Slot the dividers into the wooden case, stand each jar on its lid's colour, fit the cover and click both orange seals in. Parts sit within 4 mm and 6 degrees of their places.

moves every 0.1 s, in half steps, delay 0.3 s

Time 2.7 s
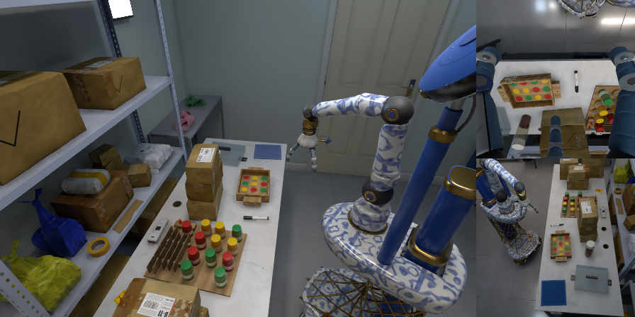C534 R572672506500600500432500427142t500418647i571541647m429541647e626585450

hold
B502502503
B508506510
B515511520
B522516530
B528522539
B533526546
B537530552
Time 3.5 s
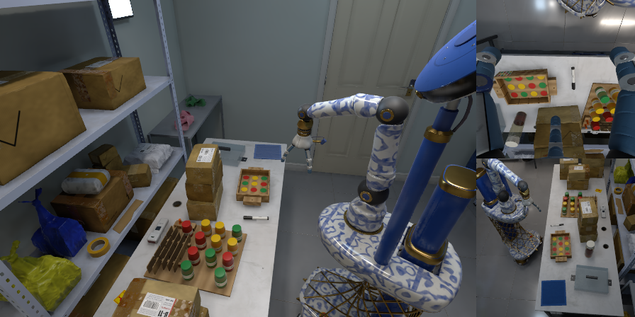C534 R563672503500600500435500424142t500418647i571541647m429541647e621585450

B541533556
B542534559
B543534560
B542534559
B540533556
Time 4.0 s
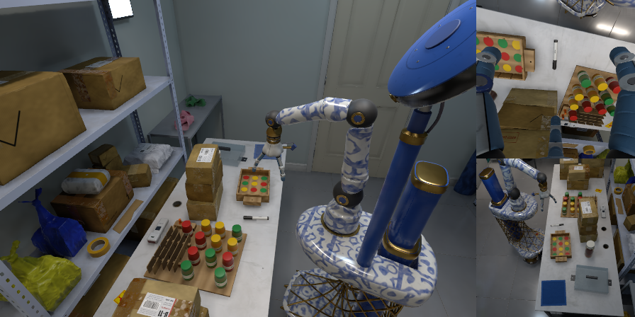C534 R526672488500600500451500413142t500418647i571541647m429541647e595585447

B537530551
B533526545
B528521538
B522516530
B515511521
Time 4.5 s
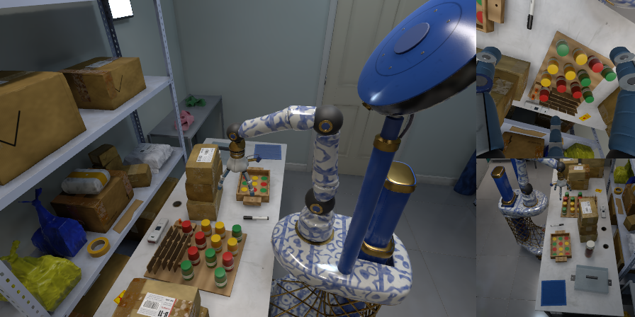C534 R489672463501600500470500404142t500418647i571541647m429541647e564585437

B507506510
hold
hold
hold
hold
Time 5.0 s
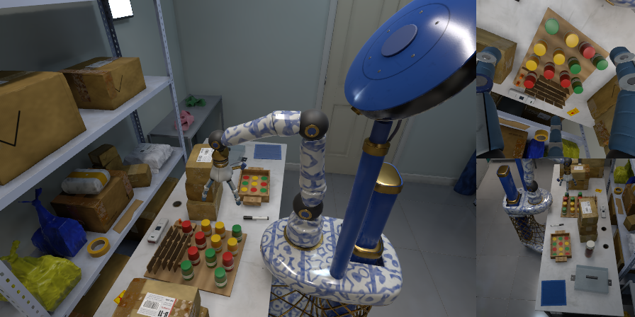C534 R477672451501600500478500402142t500418647i571541647m429541647e551585430

hold
R497500500500502500500
R482508498500510500500t500506500i495497500m505497500
R462518496500520500500t500512500i490494500m510494500
R445528495500528500500t500511500i490494500m510494500
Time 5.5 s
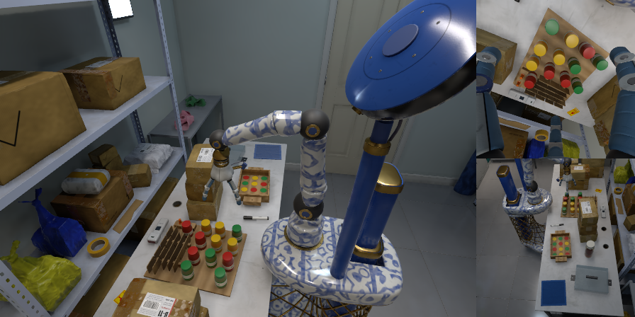C534 R477672451500600500478500402142t500418647i571541647m429541647e552585430

R435534494500534500500t500509499i491495499m509495499
R429534491500536500500t500506500i491495500m509495500
R429534491500538503500t500505500i490495500m510495500
R431536493500538503500t500506500i490494500m510494500
R431536493500536503500t500507500i490494500m510494500
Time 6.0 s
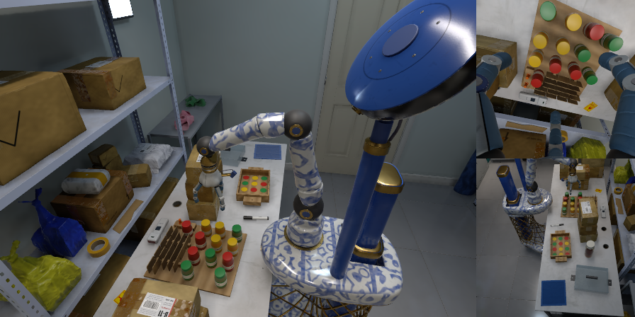C534 R464678450501600500455500410118t500432647i558533647m442533647e540587434

R429536494500536500500t500508500i490494500m510494500
R431536493500538500500t500508500i490494500m510494500
R431538493500538503500t500508500i490494500m510494500
R432538491500536503500t500508500i490494500m510494500
R432538491500536503500t500509500i489494500m511494500
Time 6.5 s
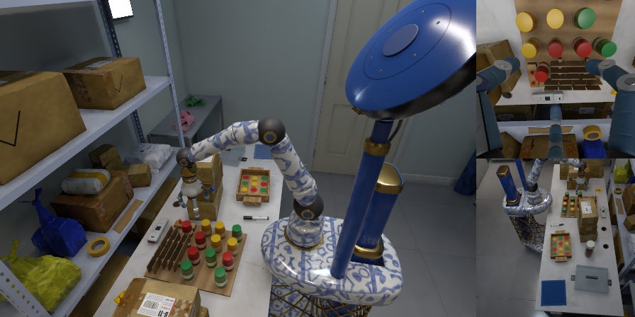C534 R444688448502600500427501432089t500442647i543525647m457525647e520595438

R432540491500538503500t500510500i489494500m511494500
R434540493501538501500t500512500i489494500m511494500
R434542493501536501500t500512500i489494500m511494500
R434544493500536503500t500512500i489493500m511493500
R436546493500538503500t500513500i490494500m510494500
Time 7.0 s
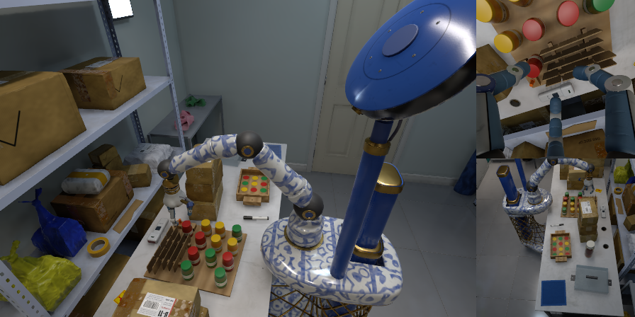C534 R425699445501600500407501462056t500456647i528516647m472516647e502607438

R439548493500538503500t500513500i495497500m505497500
R442552493500536503500t500513499i496498499m504498499
R446556494500536503500t500504498i494496497m506497497
R455560494500536503500t500514493i479488487m521488487
R469554497500530503500t500503500i500500501m500500501
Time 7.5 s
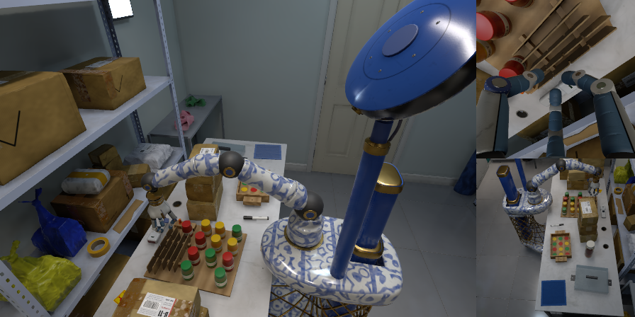C534 R408712443501600500400501497023t500476647i515509647m485509647e486625436

R483542500500522500500t500500502i505503503m495503503
R492522500500512500500t500497504
R497506500t500506498i492496495m508496495
Rt500518490i477487483m524486483
Rt500500501i503502501m497501501
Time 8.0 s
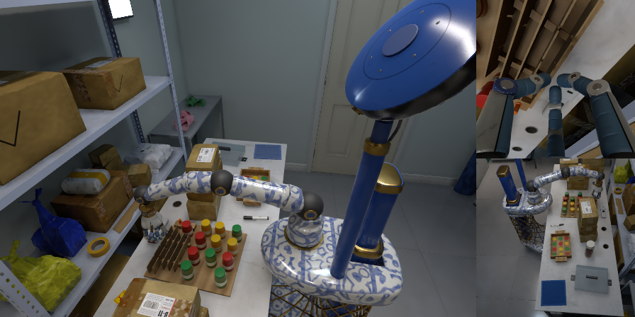C534 R399726442501600500403501524012t500484646i511506646m489506646e477644434

hold
hold
R501526501m496503502
R501552504
R499552504
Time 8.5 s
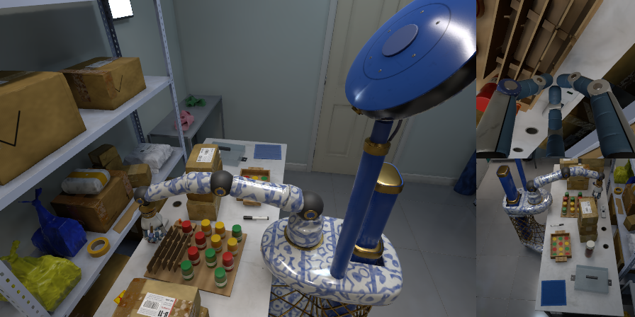C534 R398726442500600500403500525010t500486646i511506645m489506645e477645434

R500538503
R500526500
R500518500
hold
R501502499
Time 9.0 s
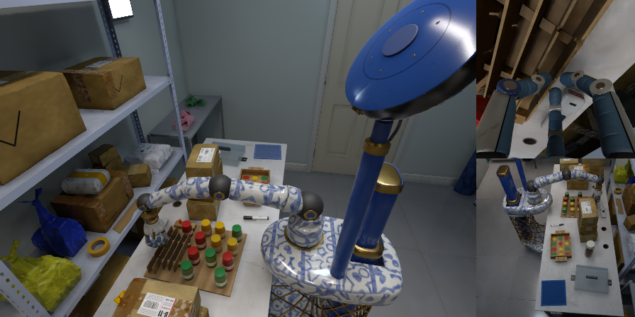C534 R399737443501600500403501525014t500485647i513508646m487507646e475650435

hold
R500500500
Rt500503500i498499500m502499500
Rt500505500i496498500m504498500
Rt500506500
Rt500506500i496498500m504498500
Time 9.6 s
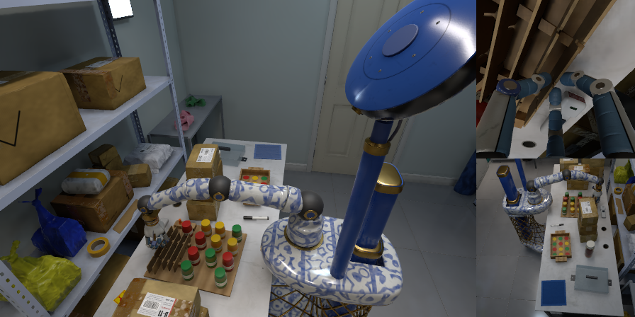C534 R399739443500600500403500525014t500485647i513508646m487507646e475651435

Rt500500499i496497500m501500500
Ri496497500
Ri495496499m500500499
Rt500509496i492495495m509494495
Rt500524486i476485480m526484480
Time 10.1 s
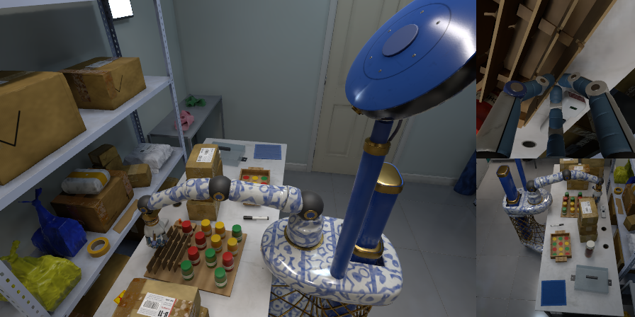C534 R399739443500600500403500525006t500489647i509506647m490506647e475651435

Rt500534475i465479462m536478463
R500496500t500535471i463477456m537477458
R500478500t500534472
R503458500t500533473
R513438501
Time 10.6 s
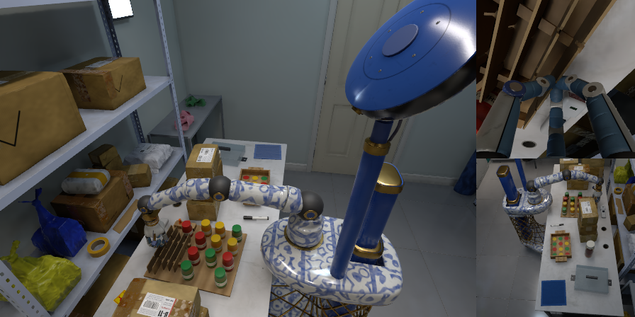C534 R399739443500600500403500525000t500492645i505504645m495504644e475651435

R528424503
R552422507500498500500
R573430509
R588446512
R598462513500498497500
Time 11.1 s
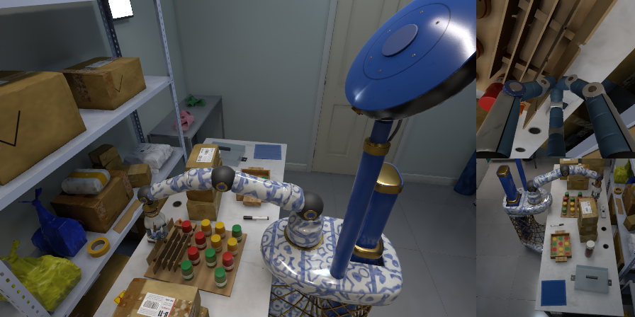C534 R403724443500600500403500525000t500493645i505505645m495505644e479639435

R602476515
R605484515500498497500
R605492518
R603496522500498500500
R603500527
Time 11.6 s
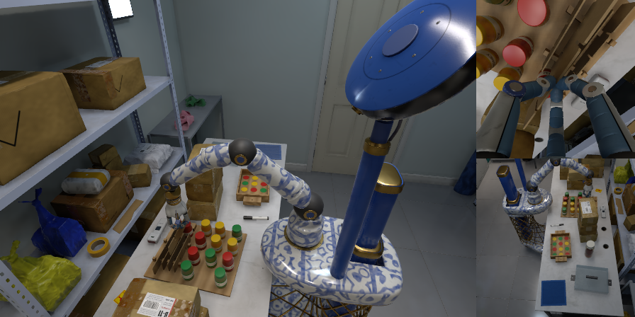C534 R428713447499600500403499523000t500493645i505505645m495505644e496612435

R602500535500498497500
R594500547
R586502558500498497500
R577502570
R570502580501498499500
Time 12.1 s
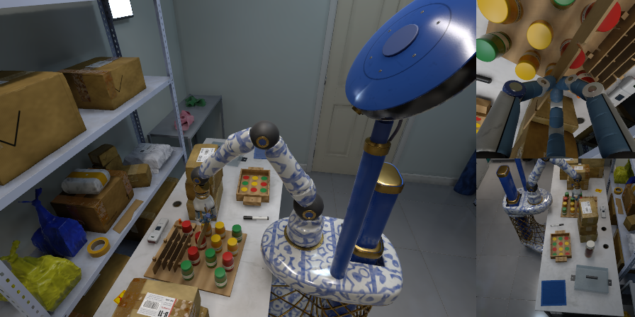C534 R457712454499600500402499521000t500493645i505505645m495505644e515597437

R565502585501498499500
R559502588500498497500
R552502592
R546502595501498499500
R540502598
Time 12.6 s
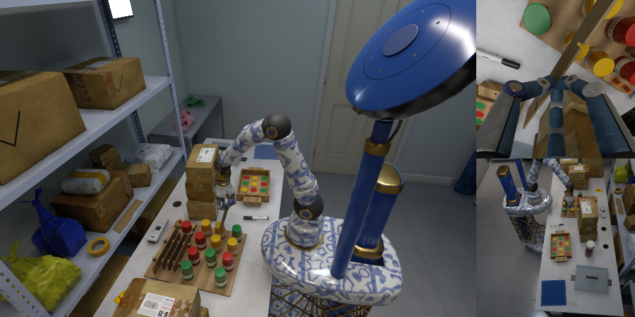C534 R477713475499600500402499519000t500493645i505505645m495505644e526593443

R536500599501498499500
R535500601
R533502599501498501500
R533502599501498501500
R533502599501498499500
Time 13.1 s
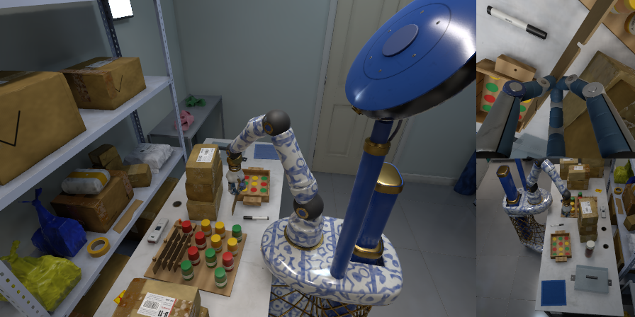C534 R488713501500600499401500517000t500493645i505505645m495505644e527595454

R532504601501498499500
R532506601503498500500
R532510601503498500500
R531516596
R528526588501498501500
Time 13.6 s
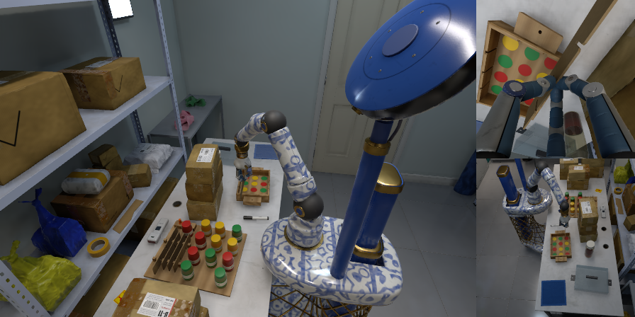C534 R498714529500600499401500515000t500493645i505505645m495505644e526602469

R525532577
R518536555
R510532533
R501518513
R500506503
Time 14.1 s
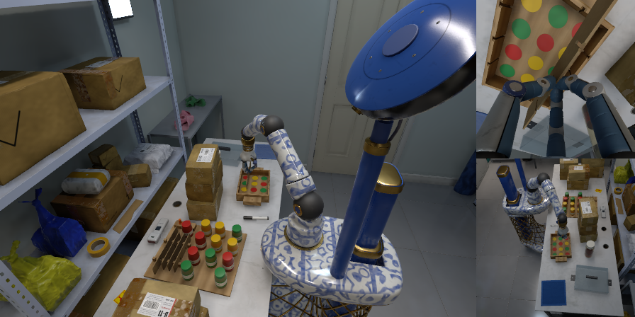C534 R506721553500600499401500514000t500493645i505505645m495505644e528615486

hold
hold
R499500499503498500500
R500504497504496501500
R500508497503498503500
R500510500
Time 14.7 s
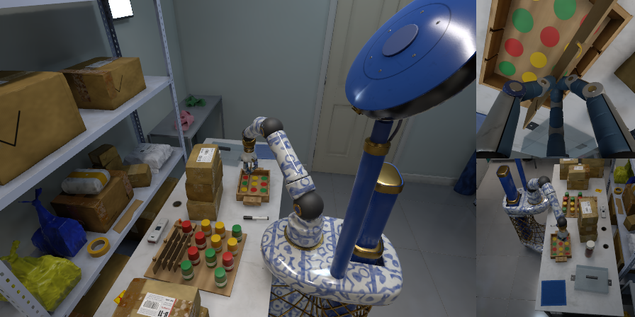C534 R506724556500600500401500514000t500493645i505505645m495505644e528619490

R500512500
R499510499
R500510497
R500512500
R500512500
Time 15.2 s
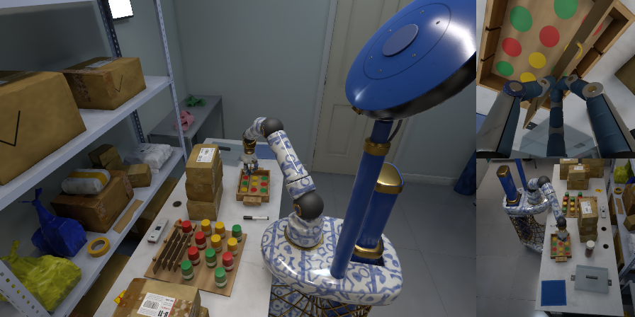C534 R506726556498600502401498512000t500493645i505505645m495505644e528619490

R500508497
R499504493
R499502496
R500504500497500500500
R501506501494500500500
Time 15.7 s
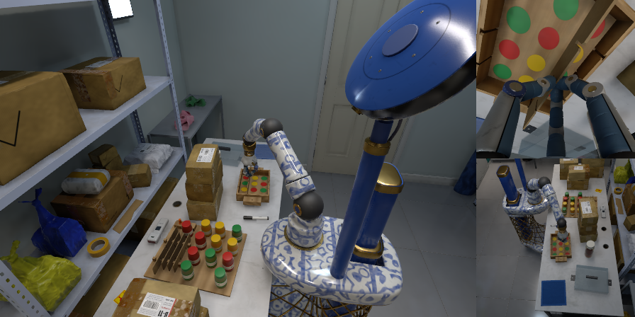C534 R506729555498600502401498512000t500493645i505505645m495505644e527620491

R500508503494500500500
R500508503496500501500
R501510501
R501512501
R500512500
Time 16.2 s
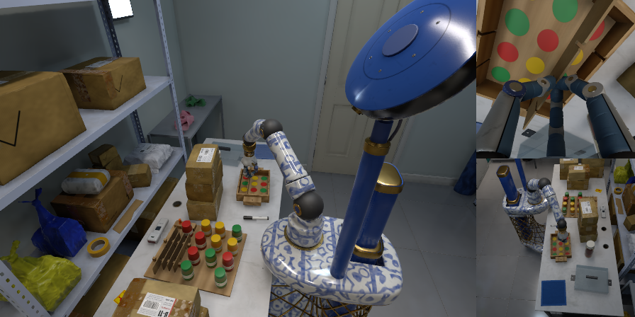C534 R506731555498600499401499512000t500493645i505505645m495505644e527622492

R500510500
R500510500
R500510500
R500510500
R500510500
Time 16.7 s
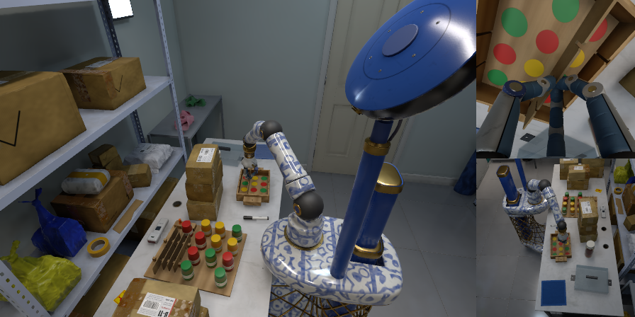C534 R506734555498600498401498512000t500493645i505505645m495505644e527624493

R500512500
R500512500
R500510500
R500510500
R500510500
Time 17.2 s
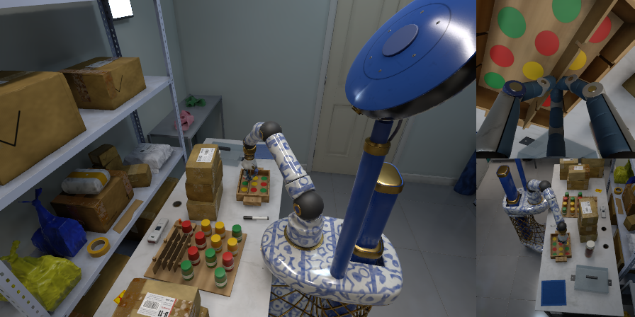C534 R506737555498600498401498512000t500493645i505505645m495505644e527626495

R500510500
R500510500
hold
R500500500
hold
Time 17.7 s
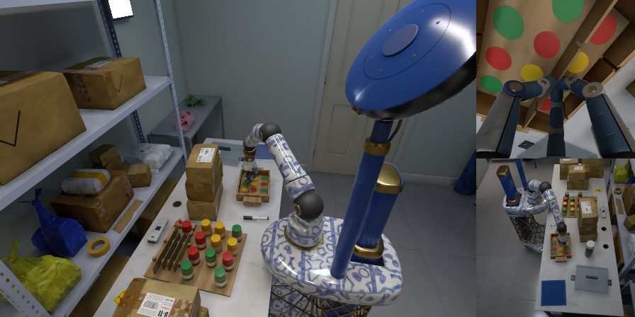C534 R506740556498600498401498512000t500493645i505505645m495505644e527627496

hold
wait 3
Rt500518489i478486482m522486483
Rt500501500i499500500m501500500
R500500500t500499500i501500500m499500500
Rt500499499i501500499m499500499
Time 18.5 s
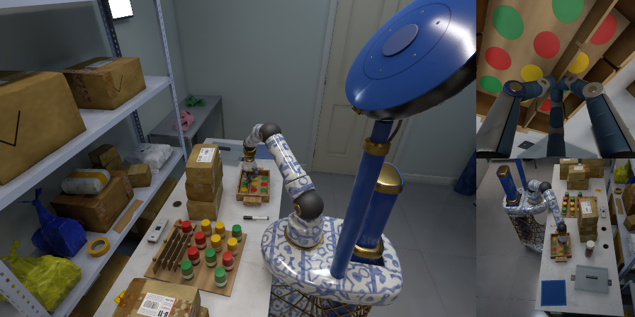C534 R506740556498600498401498512000t500493645i505505645m495505644e527627496

Rt500499499i501500499m499500499
Rt500498499i502500499m498501499
Rt500498500i502501500
Rt500498500m499500500
R500488500t500499500
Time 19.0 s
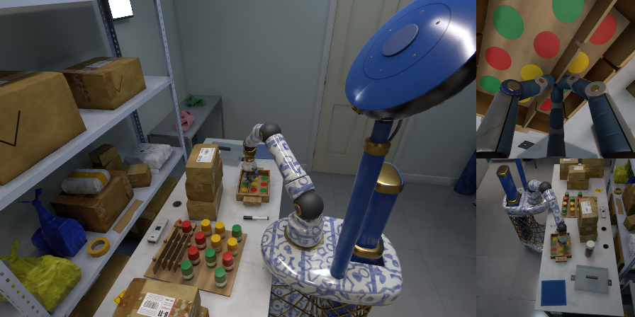C534 R506740556498600498401498512003t500490645i507506646m493506645e527627496

R500468500i503501500m498500501
R497450489t500499501i503501501m497501502
R492440472t500498501i504500501m496501502
R485438450500502500500t500498501
R478446426
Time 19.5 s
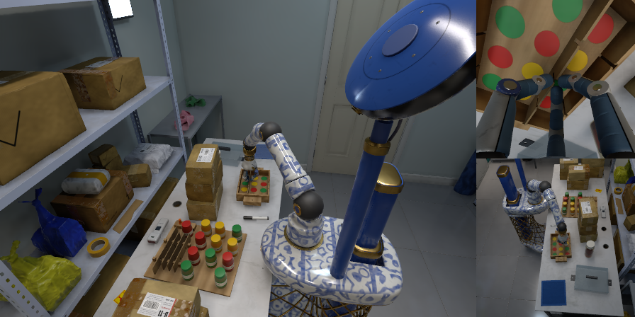C534 R506737556498600498401498512007t500487645i509507645m491507644e527626495

R474456411499502499500
R471464405499502499500m499500500
R468470402499502499500
R468476402499502499500
R469480401499502499500
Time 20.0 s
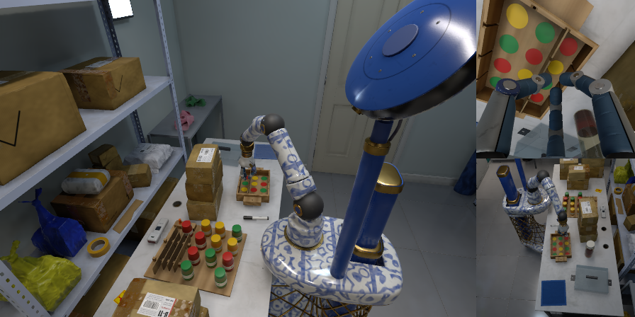C534 R501722540498600499401498513013t500485646i513507646m488508646e527610481

R468482399499502499500
R468484399
R467488401499502499500
R464490401500504500500
R461490401
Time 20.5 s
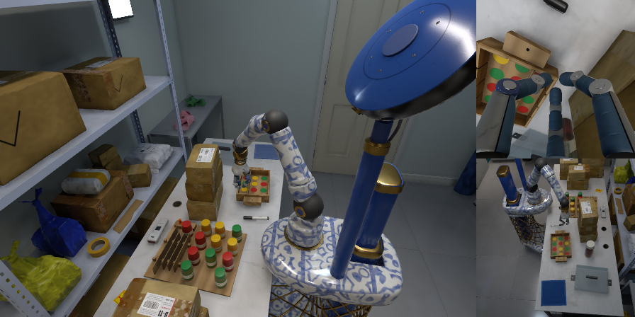C534 R493715513499600499401499516014t500485646i513507646m487508646e527598462

R460492402497502500500
R452494406497502500500
R443496413
R431498422499502499500
R420500433
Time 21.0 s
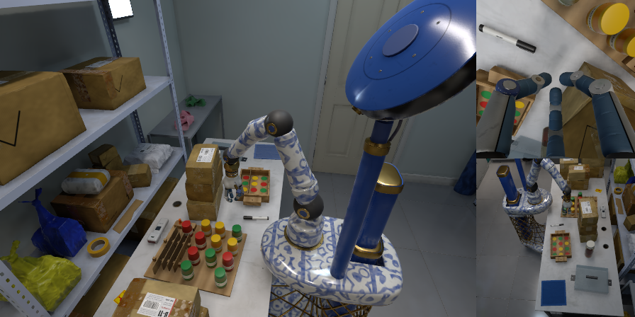C534 R483713485499600500402499518014t500485646i513507646m487508646e528593448

R410502443499502501500
R407504451499502501500
R406506456499502501500
R403508458500502500500
R403510458501502501500
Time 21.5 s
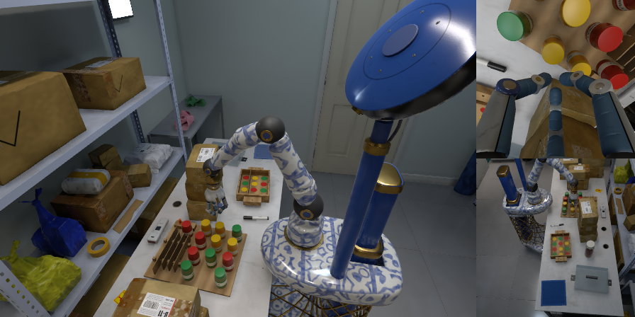C534 R462712465500600500402500520014t500485646i513507646m487508646e519596442

R404514460500502503500
R403516461499502501500
R403520464499502501500
R405524464500502503500
R411532467500502503500
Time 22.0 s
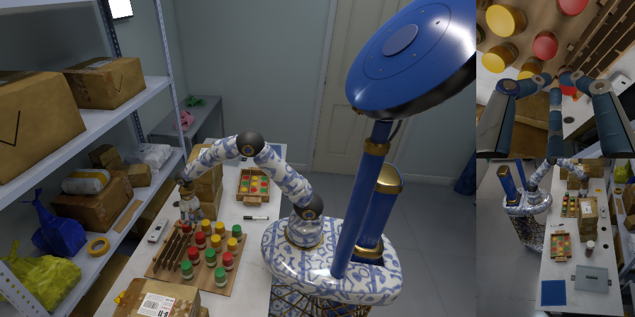C534 R436715453500600500402500522014t500485646i513507646m487508646e502607438

R420540470501502501500
R438544477501502501500
R462542487
R480530497
R493512501
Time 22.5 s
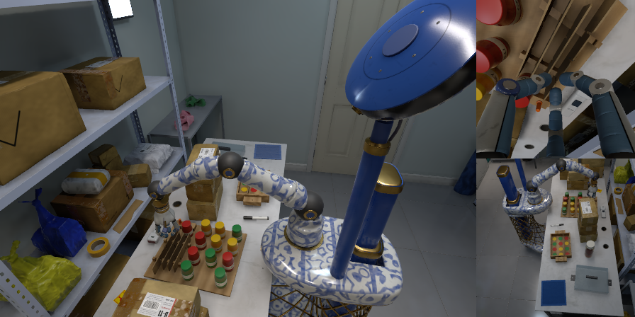C534 R411723443501600500403501524014t500485646i513507646m487508646e484628435

R499502501
hold
hold
R500516500
R500534500
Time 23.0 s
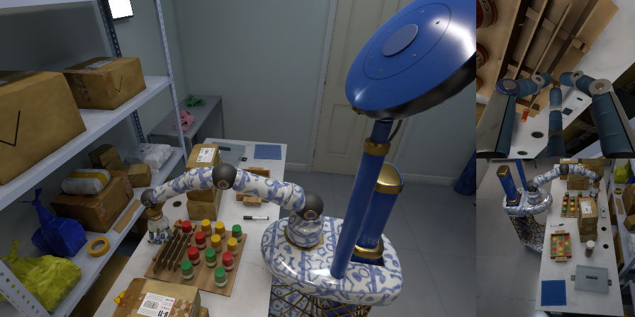C534 R405729441500600500403500525014t500485646i513507646m487508646e480636434

R500538500
R501532501
R501526501
R500518500
hold
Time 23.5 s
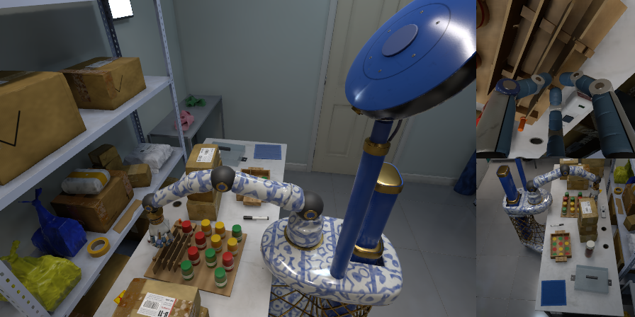C534 R405736441500600500403500525014t500485646i513507646m487508646e479639434

hold
hold
Rt500504500i496498500m504498500
hold
Rt500504500i496498500m504498500
Rt500504500i496498500m504497500
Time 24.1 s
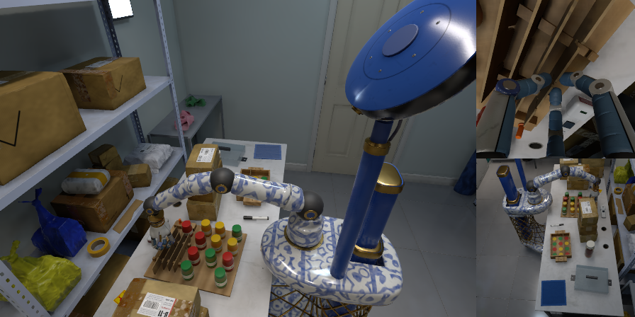C534 R405739441500600500403500525014t500485646i513507646m487508646e478641434

Rt500499500i498499500m504497500
Ri501500500m505497500
Rt500501499i499499499m504498499
Rt500516492i482489488m517489487
Rt500529481i467481470m531481469
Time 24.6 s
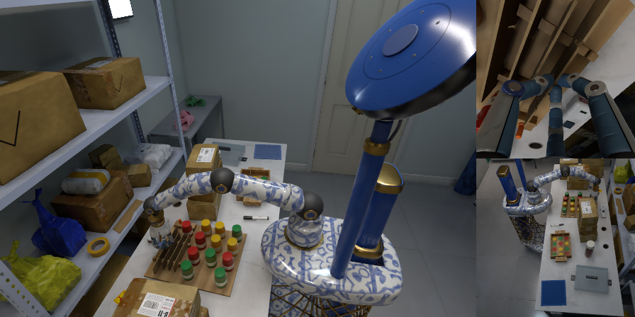C534 R405739441500600500403500525005t500489647i509506647m491505647e478641434

Rt500536471i460477454m538477453
R500490500t500535472i462478456m537477455
R500470500t500533473
R506446503
R514422506
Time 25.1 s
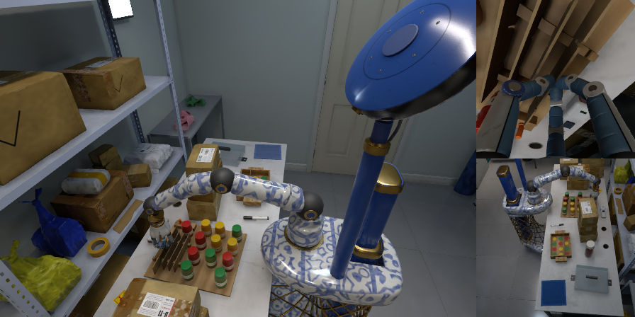C534 R405739441500600500403500525000t500491645i505504645m496504645e478641434

R528414511
R549418516500498500500
R571434517
R588454517
R599474518500498497500
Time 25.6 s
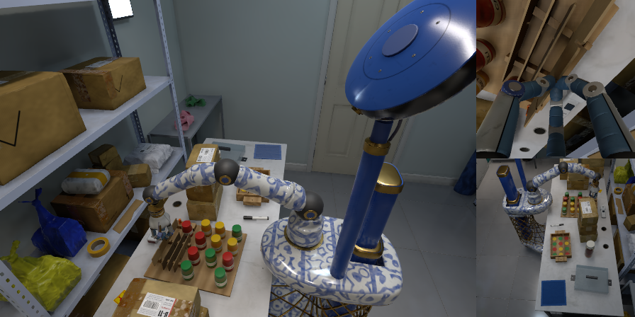C534 R408723442500600500403500525000t500492645i505504645m496504645e483629434

R603488516t500533474
R605496518500498497500
R606500519
R605502526499498499500m537477456
R599504535
